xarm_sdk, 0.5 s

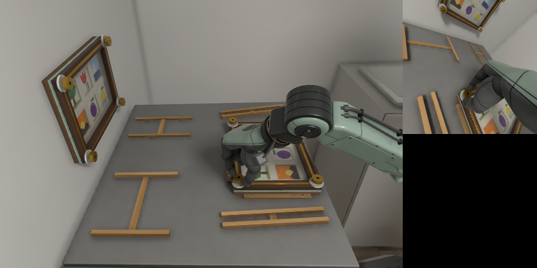R 506 392 836, 3 -1 -100, 100 -6 3, 12, tips 18 34 148, 21 75 150, 8 54 83, -14 50 74. Base. Camera 186 765 1306, 63 -52 -58, -66 -75 -4
arm.set_servo_cartesian([505.8, 391.6, 835.7, 178.3, 0.3, 86.7])
arm.set_gripper_position(86)
arm.move_thumb(17.9, 34.0, 148.4)
arm.move_index(20.9, 75.5, 149.6)
arm.move_middle(8.4, 54.1, 82.9)
arm.move_ring(-13.6, 50.3, 73.9)
base.move(0.0, 0.0, 0.0)

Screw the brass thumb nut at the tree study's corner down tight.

arm.set_servo_cartesian([505.8, 392.5, 836.2, 178.2, 0.3, 86.6])
arm.set_gripper_position(27)
arm.move_thumb(1.3, 40.5, 148.5)
arm.move_index(38.0, 70.2, 149.6)
arm.move_middle(8.4, 54.1, 82.2)
arm.move_ring(-13.6, 50.3, 74.0)
